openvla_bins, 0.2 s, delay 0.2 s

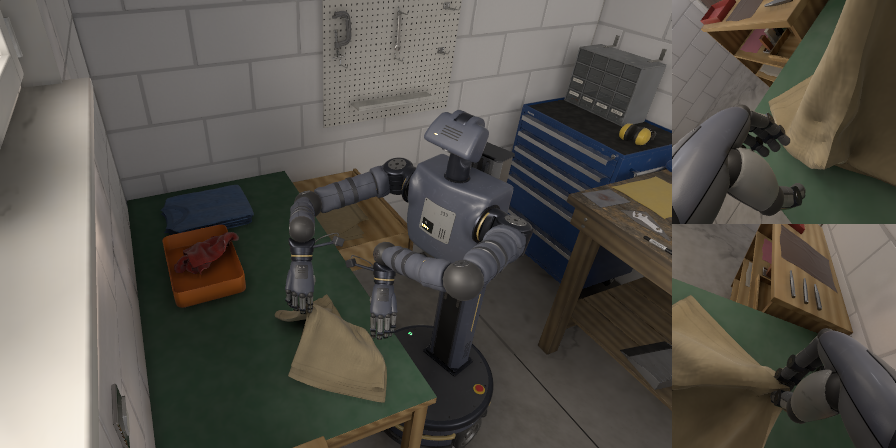R -80 234 1350, -1 82 57, 0 57 -82, 0, tips 14 37 124, 22 51 126, 4 52 127, -12 47 121, -28 49 109. L 119 306 1440, -1 81 58, 9 -58 81, 48, tips 15 -15 124, 21 -78 125, 4 -79 125, -13 -79 122, -28 -81 109. Base. Camera 1333, 1 -82 -58

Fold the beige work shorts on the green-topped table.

124 122 122 128 126 126 0 128 128 128 128 128 128 128 128 128 128 128 128 128 128 128 128 128 128 128 128 128 127 128 128 128 128 128 128 128 128 128 128 128 128 128 128 128 128 128 128
